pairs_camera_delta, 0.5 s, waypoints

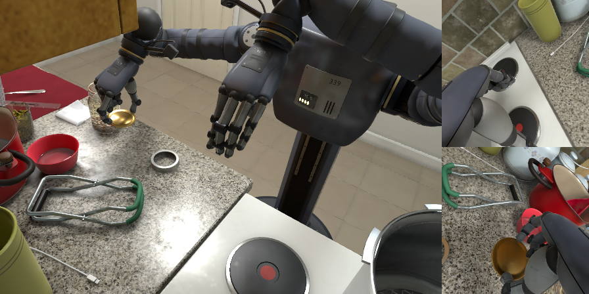R -241 -75 765, -9 76 64, -63 46 -63, 35, tips 15 13 116, 15 81 117, 7 44 64, -10 41 58, -21 41 52. L 23 -34 524, -9 76 64, 56 -50 67, 96, tips 15 12 123, 21 -106 124, 4 -106 125, -13 -107 122, -28 -104 102. Camera 559, 9 -76 -64

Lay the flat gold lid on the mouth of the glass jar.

R: position x=-31 y=-89 z=-13 rotation rx=+0.2 ry=+0.0 rz=-0.1 grip=-15 thumb thumb_x=+0 thumb_y=+6 thumb_z=-1 index index_x=+1 index_y=-6 index_z=-1 middle middle_x=+0 middle_y=+1 middle_z=-1 ring ring_x=-1 ring_y=+2 ring_z=-2 little little_x=+0 little_y=+1 little_z=-1 | L: position x=+0 y=+0 z=+0
